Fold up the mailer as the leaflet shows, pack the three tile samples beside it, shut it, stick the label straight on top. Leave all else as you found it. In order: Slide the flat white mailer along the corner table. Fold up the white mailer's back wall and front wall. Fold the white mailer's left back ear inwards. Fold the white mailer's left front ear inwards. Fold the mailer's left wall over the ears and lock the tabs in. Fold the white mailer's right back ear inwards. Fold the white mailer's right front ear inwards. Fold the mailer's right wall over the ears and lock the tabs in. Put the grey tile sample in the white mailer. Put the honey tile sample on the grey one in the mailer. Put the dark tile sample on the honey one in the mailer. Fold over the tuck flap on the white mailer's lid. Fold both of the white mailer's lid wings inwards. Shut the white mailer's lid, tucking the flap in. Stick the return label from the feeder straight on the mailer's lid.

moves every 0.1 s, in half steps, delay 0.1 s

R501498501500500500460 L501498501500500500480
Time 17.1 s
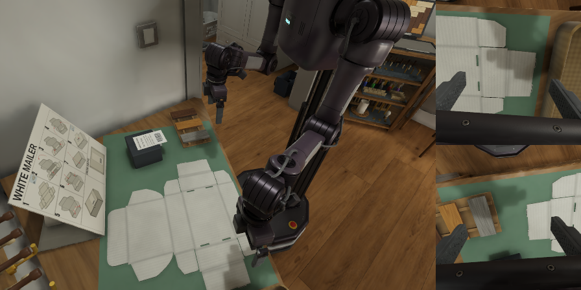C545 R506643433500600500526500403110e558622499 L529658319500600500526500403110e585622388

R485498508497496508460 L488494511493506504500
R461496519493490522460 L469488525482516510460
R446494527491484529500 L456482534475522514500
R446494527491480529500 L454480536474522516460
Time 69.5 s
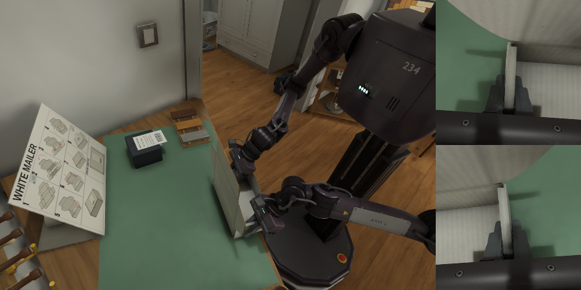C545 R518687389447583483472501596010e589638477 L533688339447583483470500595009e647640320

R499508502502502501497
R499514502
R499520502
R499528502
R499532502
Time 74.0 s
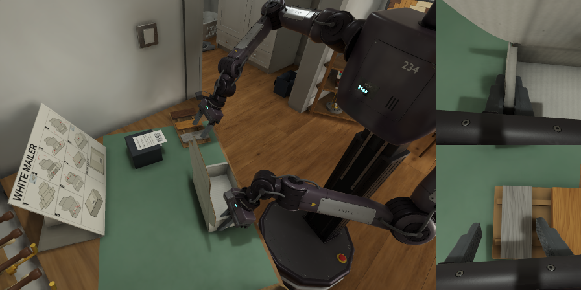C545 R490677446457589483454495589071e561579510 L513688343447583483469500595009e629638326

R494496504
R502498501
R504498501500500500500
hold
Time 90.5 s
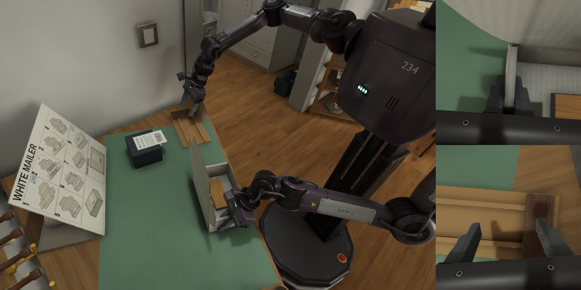C545 R474674477465592484450496586072e562575511 L513688343448584483469500595009e629638326

R485510556494520498500
hold
R503496499
hold
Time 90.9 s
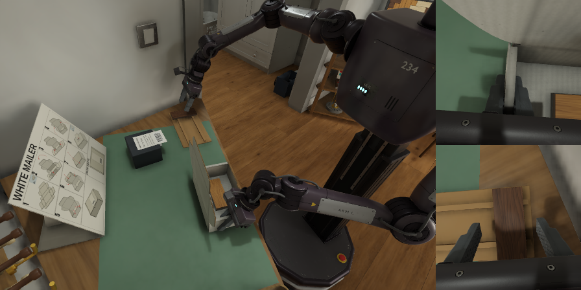C545 R471677487465592485461500592072e561576510 L513688343448584483469500595009e629638326

hold
hold
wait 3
R503520499
R503544499
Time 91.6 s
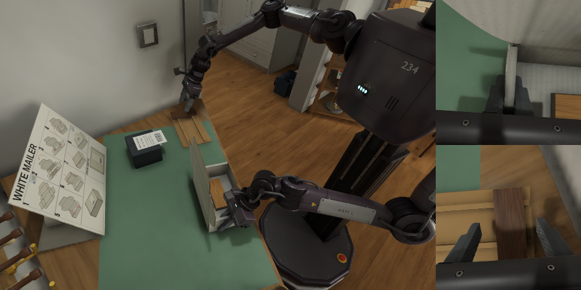C545 R471677487465592485461500592072e561577510 L513688343448584483469500595009e629638326

R504554501500502500500
R504548501
R504528499
hold
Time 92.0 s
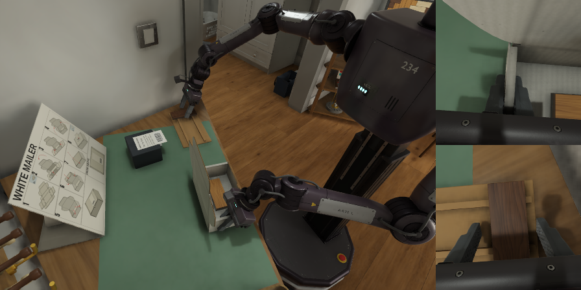C545 R470687487465592485461500592072e558582508 L513688343448584483469500595009e629638326

hold
R502496501500500500469
hold
hold
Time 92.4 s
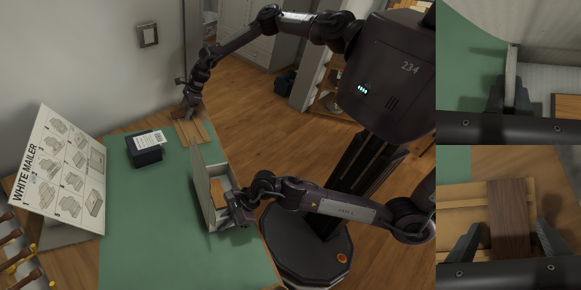C545 R471689487465592485461500592072e558583508 L513688343448584483469500595009e629638326

hold
hold
hold
R503492499
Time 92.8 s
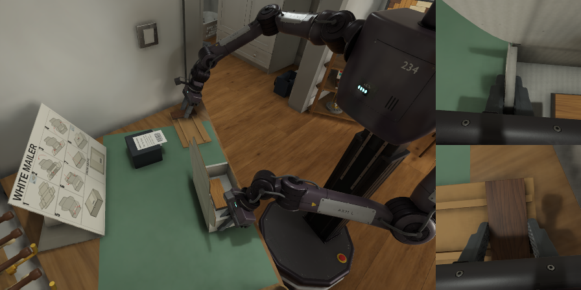C545 R471688487465592485461500592049e558583508 L513688343448584483469500595009e629638326

R503460499
R503430499
R504444499
hold
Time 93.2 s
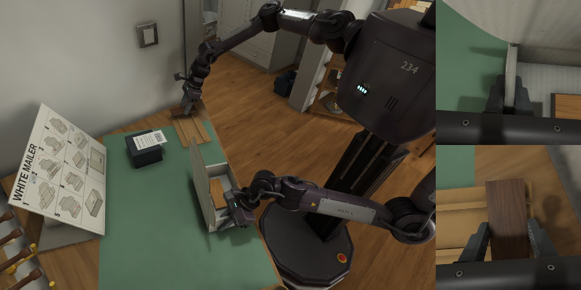C545 R471681487465592485461500592049e560579509 L513688343448584483469500595009e629638326

hold
hold
R517494463497484501500
R534492425492470504500
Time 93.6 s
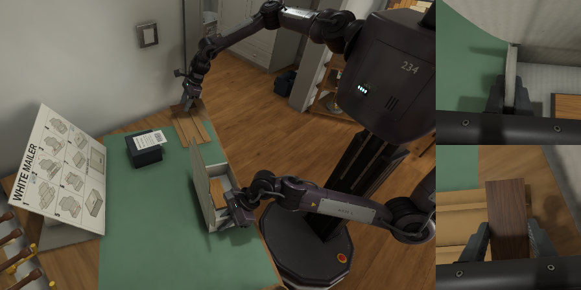C545 R471679487465592485461500592049e560578510 L513688343448584483469500595009e629638326

R539492412490466503500
R539494412491464501500
R538492414491464501500
R540490412491464501500
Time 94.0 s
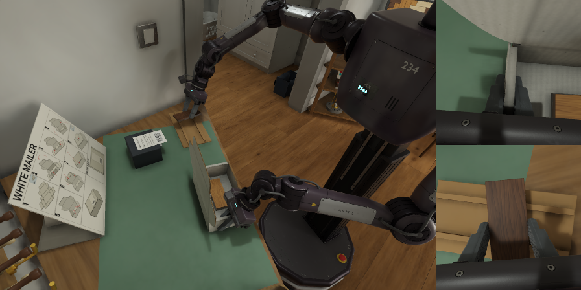C545 R477678472468591473443504582049e561576511 L513688343448583483469500595009e629638326

R541486410492464499500
R544484409492464499500
R543480411492464497500
R545478412493464496500e478512484
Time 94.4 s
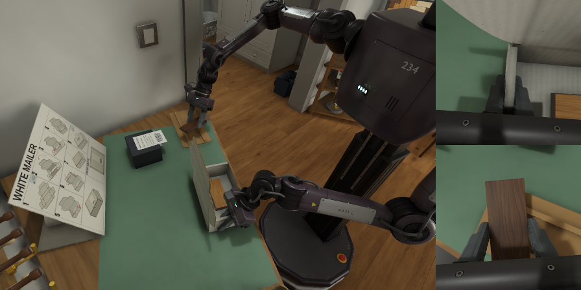C545 R486676450479588458420509560049e560578510 L513688343448584483469500595009e629638326

R547476410494466494500
R545472410494466494500
R547476410496464494500
R547478406497464497500
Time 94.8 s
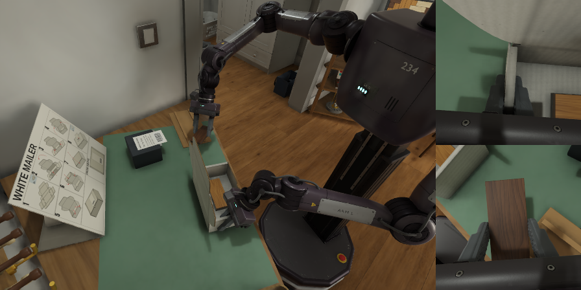C545 R496671431494587451408515536049e556580506 L513688343448584483469500595009e629638326

R543482405500464500500
R537488403501464503500
R531496403504466506500
R527500403505466510500
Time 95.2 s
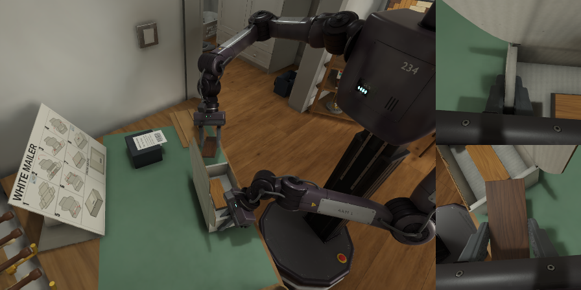C545 R505668410509586451402515509049e547587497 L513688343448584483469500595009e629638326

R524502405506466513500
R523508407507468515500
R521512406507468517500
R519522413507470515500
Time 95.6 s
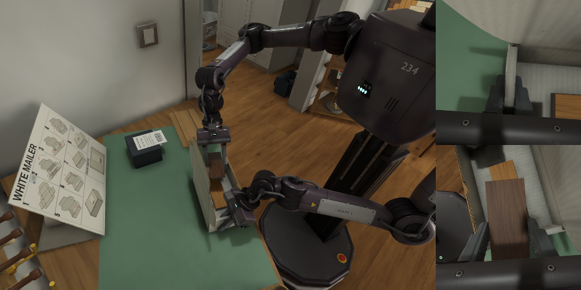C545 R509669391513589457401508487049e538592481 L513688343448584483469500595009e629638326

R514552441505482510500
R508578471502492505500
R504572495
R502546501499500502513 L500498500499500504513
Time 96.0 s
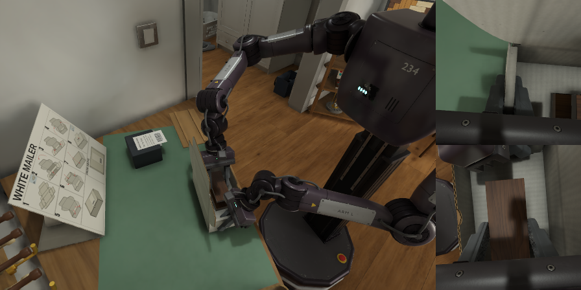C545 R512680375512592464405500469049e534598466 L513688343448584483469500595009e629638326

R502520501
R504504499500500500500
R504502501
hold
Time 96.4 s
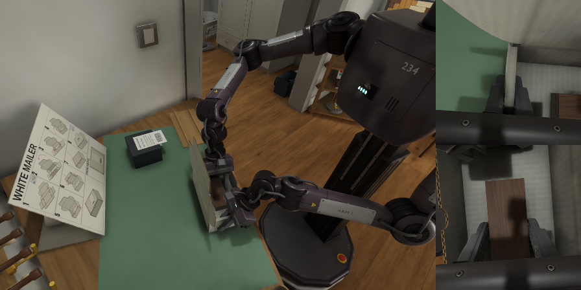C545 R512686375512592464405500469058e535600465 L513688343448584483469500595009e629638326

L503500499
R501490503 L504492499
R499454508 L514456503
R497420516497502501472 L523418506499498502503e515502499
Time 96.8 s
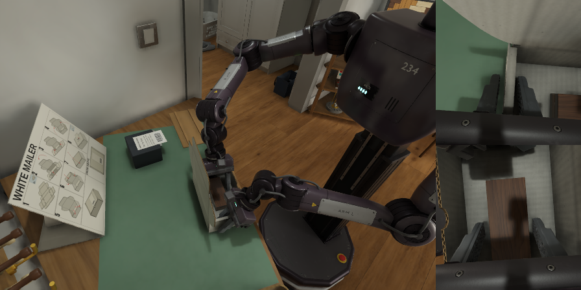C545 R512686375512592464405500469062e535600465 L513688343447583483469500595022e629638326

R499426523489510502500 L525412506499492510500
R501452528478520503460 L521432507498484518505
R501478528473524504460 L511456506498480525500
R500492525473524504460 L504474506499478527504
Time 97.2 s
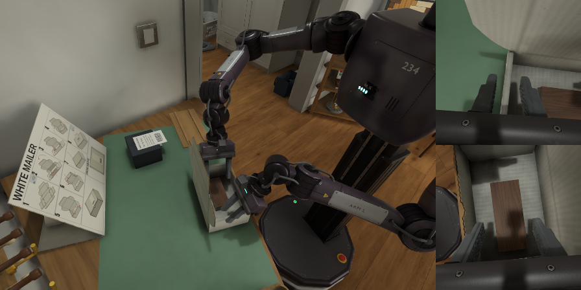C545 R512672380507589455403496477062e537595477 L517671345442579479464498593030e632637321

R501496522472522503460 L503482503500476530500
R501496522472522503465 L504482501500474530505
R501496522472524501500 L504482501500476530500
R503496522471522499500 L506482502502478530504
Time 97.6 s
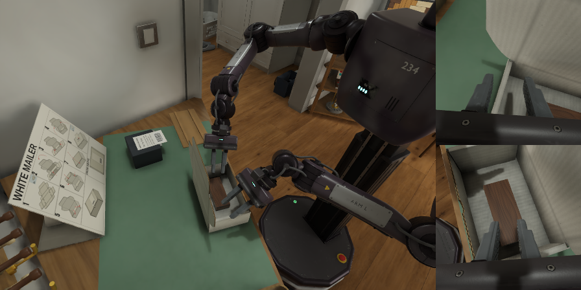C545 R511671385496578437401491496022e547594493 L518666346431565467449489585039e625628309

R501496522471522499500 L506482500507478530500e456470500
R501496522469522498500 L507480498514482528503e470484507
R502496520469520498500 L508480496521486526500
R501496522469520498500 L507478492525492525500
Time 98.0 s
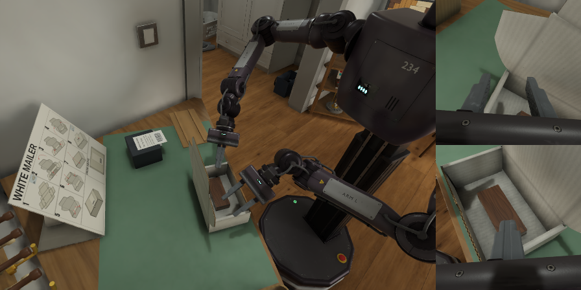C545 R511671390485563423401494515000e555591502 L518663346424551459440471575046e615620307

R502496520470520496500 L510482491528498522500
R502496520472518497500 L508482488530502519503
R502496511482510498500 L506484487533508515500
R501498504494504500500 L506484487533512513500
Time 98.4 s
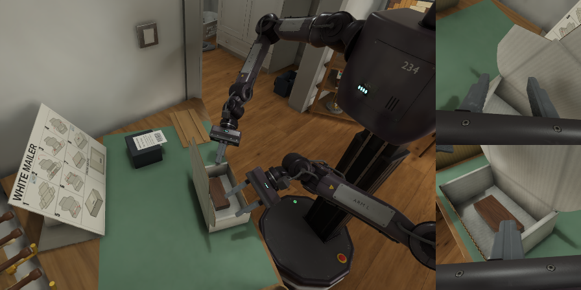C545 R511670395474545414404502529000e559591506 L519658344417546467445447565049e624623303

R501498498 L506486487534514512500
L505486487535514510500
L505488487533516509500
L506488487533518507500
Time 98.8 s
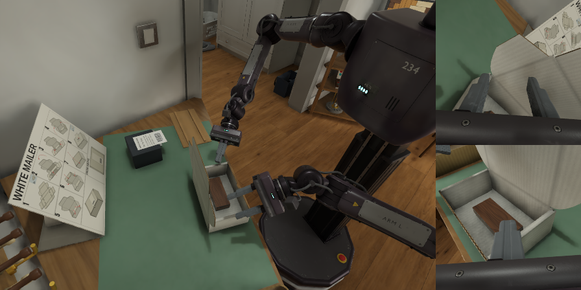C545 R511670396473542413405503531000e559591506 L520655341411544487456427553049e641624296

L506488487534518505500
L506486489534516505500
L504486489535514501500
L499484489534514499500
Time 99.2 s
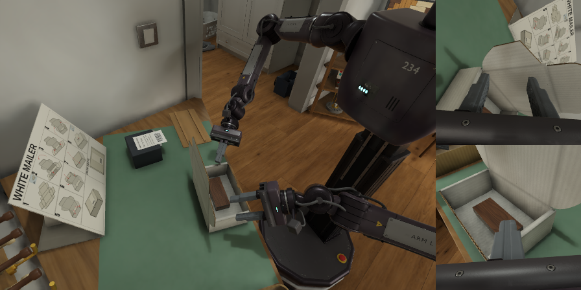C545 R511670396473542413405503531000e559591506 L521653339409541507465415539049e650619291

L497480490535514497500
L496480492536512493500
L494478494535510489500
L491476495534510486500
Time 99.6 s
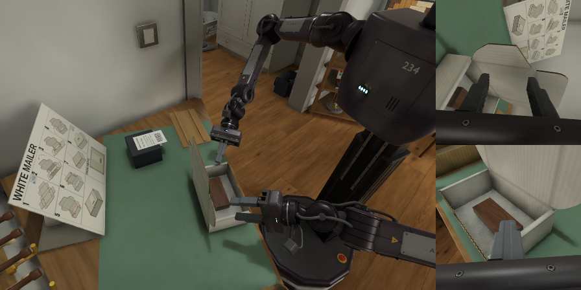C545 R511670396473542414405503531000e559591506 L520649337412537528466407516049e652615288

L489474496531508483500
L488474498529506478500
L487474502528504474500
L484472503524504472500
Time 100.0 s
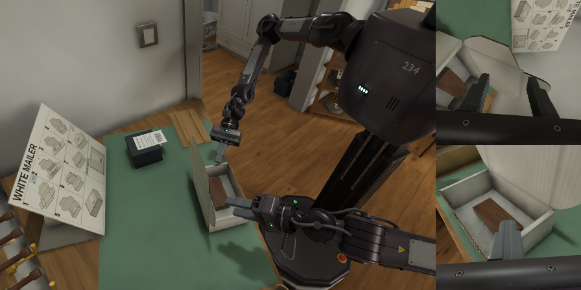C545 R511670396473542414405503531000e559591506 L517644336419540543454411496049e647613286

L482472504521502469500
L482472504519502468500
L481474506520502467500
L483474507518502466500
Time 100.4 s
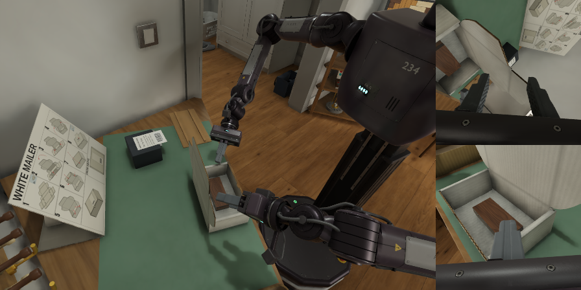C545 R511670396473542414405503531000e559591506 L513638337430549552435426482049e635610286

L483474507517502468500
L484474505517502468500
L482474504518502466500
L484474505517502470500
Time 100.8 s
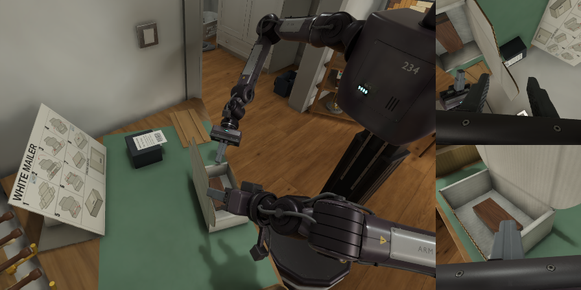C545 R511670396473542414405503531000e559591506 L508633338444557560419448474049e621604289

L492482504510500482500
hold
L504498499500500500500
hold
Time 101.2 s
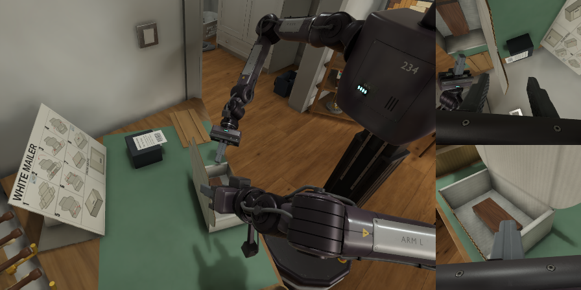C545 R510670396473542414405503531000e559591506 L505630339453559565412463471049e612598292

hold
hold
hold
R503512499 L495516520500500500496
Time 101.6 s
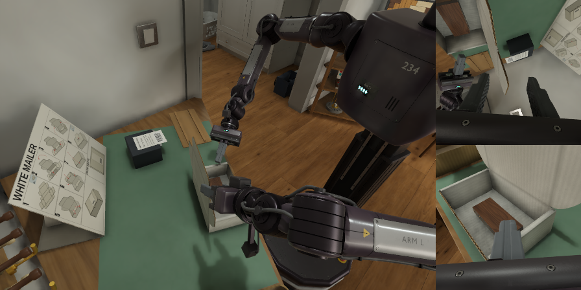C545 R511670396473542414405503531000e559591506 L506630339453560565412463471049e612598292

R503524497501500498500 L491534539
R503526499 L504536546499500504500
R502520501 L517524536497500509500
L520512517497500508500
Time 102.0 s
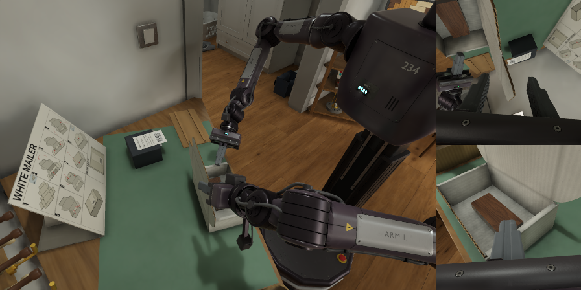C545 R511674395474542413405504531000e559594505 L504635346453559565412462471046e611602294

L509504503
hold
R503514503 L500500500500500500496
hold
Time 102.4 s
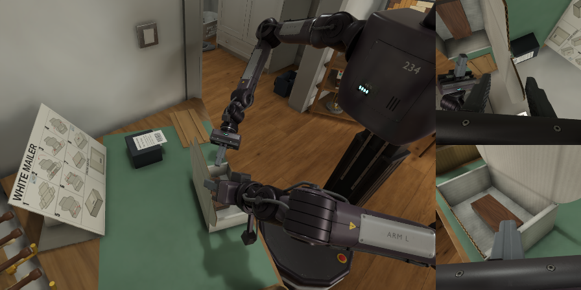C545 R511674395473541413405503531000e559594505 L507637348451559565413458472045e614605294

L502498501500500500496
hold
L501500498500500500496
hold
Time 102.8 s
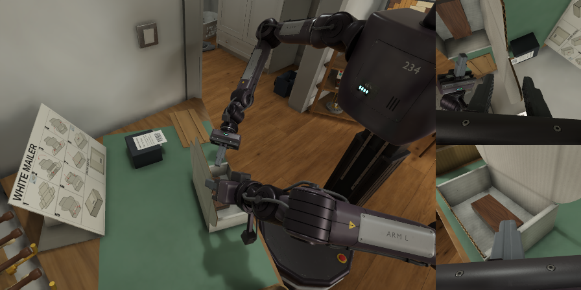C545 R511674395473541413405503531000e559595504 L507637348451559565414458472037e614605294

L502500501500500500496
L502498501
L503498499500500500496
hold
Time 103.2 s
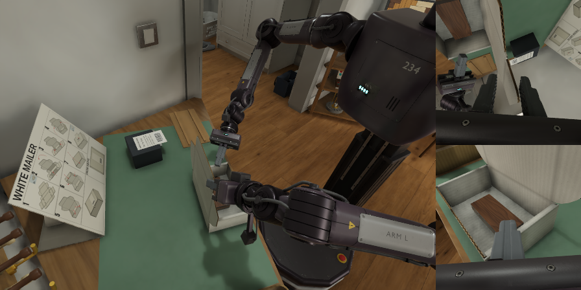C545 R511674395473541413405503531000e559595504 L507637348451559564414458472029e614605294

L500500500500500500496
L500500500
L502498501500500500496
hold
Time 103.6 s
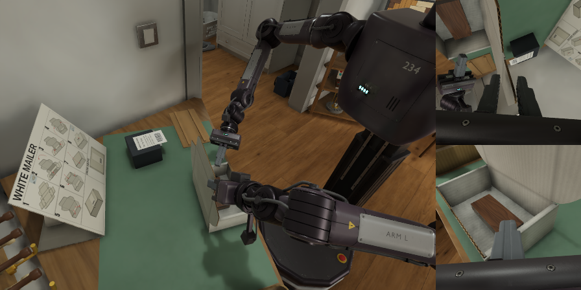C545 R511674395473541413405503531000e559595504 L507637348451559564414458472022e614605294

L503500499500500500496
hold
L500500500500500500496
hold
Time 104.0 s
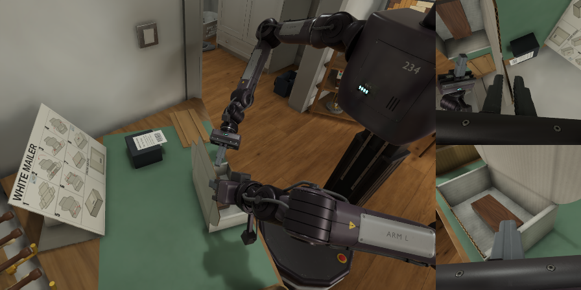C545 R511674395473541413405503531000e559595504 L507637348451559564414458472014e614605294

L502498501500500500497
hold
L500498500501500503497
hold
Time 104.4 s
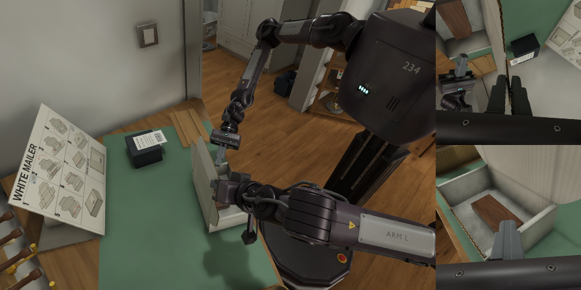C545 R511674395473541413405503531000e559595504 L507637348451559564413459472007e614604294

L501496498499500504500
L504500499496502518500
L510502501495504532500
L516504503495504539500
